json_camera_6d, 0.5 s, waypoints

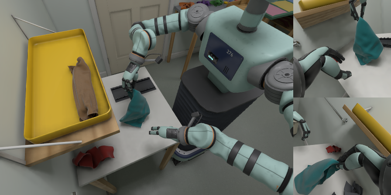R -66 -35 623, -2 70 72, -64 54 -55, 0, tips 12 31 106, 18 42 106, 3 45 106. L 52 140 615, -26 20 94, 96 10 25, 38, tips 12 -14 104, 18 -65 106, 4 -65 105. Base. Camera 709, 3 -59 -80
{"right": {"position": [-0.066, -0.035, 0.623], "rotation": [0.767, 0.474, -0.433, -0.641, 0.539, -0.546], "gripper": 0.000, "thumb": [0.012, 0.031, 0.106], "index": [0.018, 0.042, 0.106], "middle": [0.003, 0.045, 0.106]}, "left": {"position": [0.052, 0.140, 0.615], "rotation": [0.042, -0.974, 0.220, 0.965, 0.097, 0.245], "gripper": 0.038, "thumb": [0.012, -0.014, 0.104], "index": [0.018, -0.065, 0.106], "middle": [0.004, -0.065, 0.105]}, "base": [0.000, 0.000, 0.000]}

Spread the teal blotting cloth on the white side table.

{"right": {"position": [-0.068, -0.063, 0.563], "rotation": [0.805, 0.436, -0.401, -0.592, 0.554, -0.585], "gripper": 0.000, "thumb": [0.015, 0.056, 0.096], "index": [0.016, 0.027, 0.099], "middle": [0.003, 0.037, 0.102]}, "left": {"position": [0.055, 0.132, 0.603], "rotation": [0.013, -0.988, 0.156, 0.951, 0.060, 0.302], "gripper": 0.038, "thumb": [0.012, -0.012, 0.104], "index": [0.018, -0.064, 0.106], "middle": [0.004, -0.065, 0.105]}, "base": [0.000, 0.000, 0.000]}
